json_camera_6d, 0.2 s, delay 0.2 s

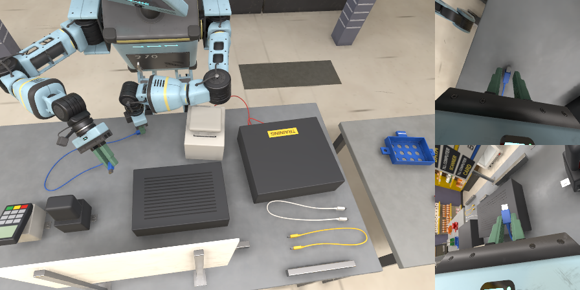R -339 58 901, 50 82 26, -83 39 40, 16. L -317 -70 1176, -5 52 85, 45 77 -45, 25. Base. Camera 1012, 5 -52 -85
{"right": {"position": [-0.339, 0.058, 0.901], "rotation": [-0.227, 0.417, -0.880, -0.833, 0.385, 0.397], "gripper": 0.016}, "left": {"position": [-0.317, -0.070, 1.176], "rotation": [0.894, -0.359, 0.268, 0.446, 0.774, -0.449], "gripper": 0.025}, "base": [0.000, 0.000, 0.000]}

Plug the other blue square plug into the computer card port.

{"right": {"position": [-0.339, 0.058, 0.901], "rotation": [-0.227, 0.417, -0.880, -0.833, 0.385, 0.397], "gripper": 0.000}, "left": {"position": [-0.316, -0.063, 1.189], "rotation": [0.894, -0.360, 0.268, 0.446, 0.775, -0.448], "gripper": 0.025}, "base": [0.000, 0.000, 0.000]}
